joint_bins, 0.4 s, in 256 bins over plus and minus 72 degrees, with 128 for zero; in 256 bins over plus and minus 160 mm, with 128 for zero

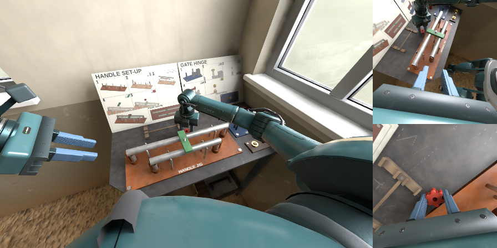R joints 57 30 -63 77 -120 91 70, 532 -189 19, 1 0 -100, -51 -86 0, 39. L joints 53 59 -35 132 -79 79 -15, 353 127 265, 11 -63 -76, -99 -17 -1, 33. Torso joints 447. Base. Head -20 45. Camera 106 -29 528, 67 -25 -70, -35 -94 0

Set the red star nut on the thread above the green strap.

131 130 128 132 131 132 123 68 128 128 128 128 128 128 128 76 128 128 128 128 128 128
